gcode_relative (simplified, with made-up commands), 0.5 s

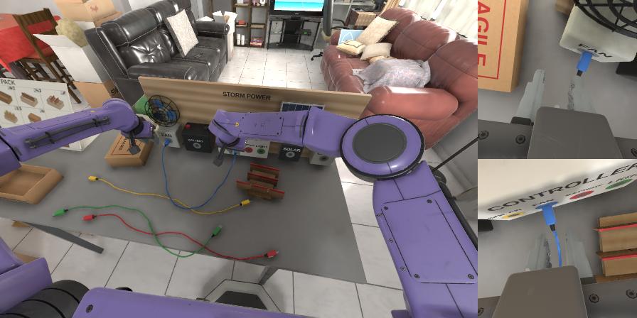R 592 74 123, 42 -6 -90, -15 -99 0, 23. L 606 419 126, 42 6 -90, 14 -99 0, 32. Base. Camera 126 9 616, 65 7 -76, 11 -99 0

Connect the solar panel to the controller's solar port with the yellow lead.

T1 G91 G1 X-44.7 Y-11.0 Z-4.0 A0.0 B0.3 C-14.9 S22.5
T2 G91 G1 X-34.2 Y58.2 Z-4.7 A0.2 B0.1 C20.8 S31.5
